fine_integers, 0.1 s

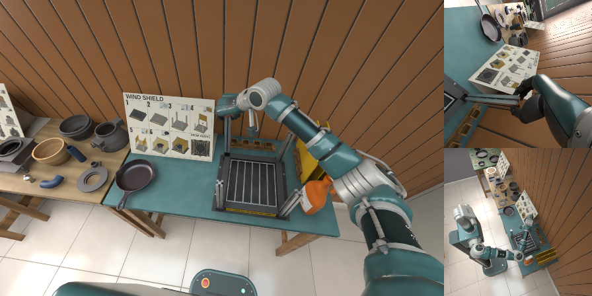R 635 71 1083, 50 0 -87, -2 100 -1, 18, tips 15 31 124, 23 64 125, 6 64 124, -10 43 56, -22 42 51. Base. Camera 128 10 1559, 60 10 -79, 17 -99 0
63469,7113,108296,-248,26164,-43,1789,1545,3149,12370,2327,6433,12515,559,6443,12448,-996,4308,5584,-2187,4172,5113,0,0,0

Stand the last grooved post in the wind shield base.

63370,7215,107442,-263,26198,-30,310,1754,5627,11425,2157,5122,12084,590,5290,11960,-1005,4347,5557,-2153,4181,5128,2,-1,0
